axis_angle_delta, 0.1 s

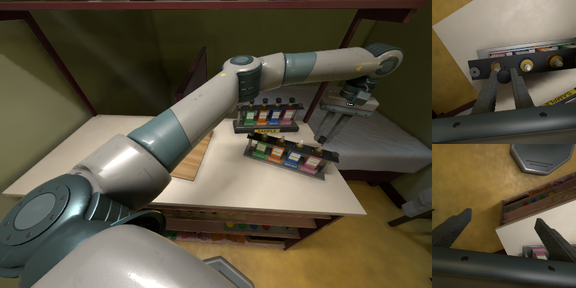R 439 -285 257, 0 0 -100, 0 100 0, 128. L 685 -62 189, -1 1 -100, -20 98 1, 26. Base. Head 34 44. Camera 124 43 554, 59 40 -70, 56 -83 0

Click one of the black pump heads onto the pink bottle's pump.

right position: 0.0 0.1 0.0; rotation: 0.99 0.09 0.09 0.1
left position: 0.5 -1.7 -0.8; rotation: -0.08 -0.42 -0.91 1.5; gripper: 0.0
base: 0.0 0.0 0.0
